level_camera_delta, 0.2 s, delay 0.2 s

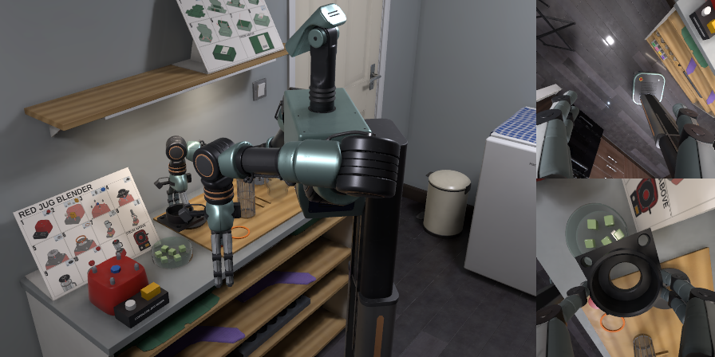R -324 1016 1723, -3 100 -2, -51 1 86, 88, tips 0 -54 145, 12 51 147, -12 51 147. L -108 712 1003, 0 100 0, -8 0 100, 126, tips 0 75 145, 12 -74 147, -12 -74 147. Base. Camera 1158, -1 46 89, 100 2 0

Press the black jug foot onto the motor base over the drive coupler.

R450480404500500500485t500524498i500481499m500480499 L500500499500500500500 B500500500
